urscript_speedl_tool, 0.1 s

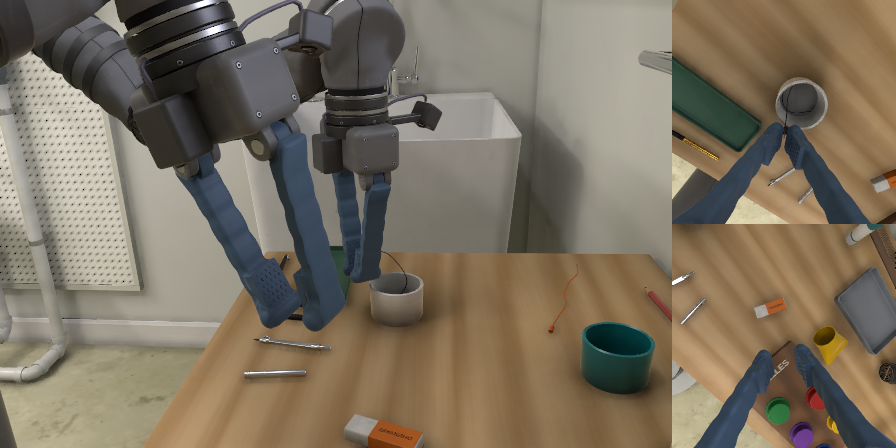R -35 184 357, 30 95 -4, 75 -26 -60, 25. L 14 275 605, -1 100 0, 39 0 -92, 4. Camera 338, -2 35 94, 100 5 0

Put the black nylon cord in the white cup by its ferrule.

speedl(in_tool([0.000, 0.000, 0.000, 0.00, 0.00, 0.00]), a=5) # right
rq_move(203) # right
speedl(in_tool([0.068, 0.001, -0.002, -0.01, -0.03, -0.53]), a=5) # left
rq_move(247) # left
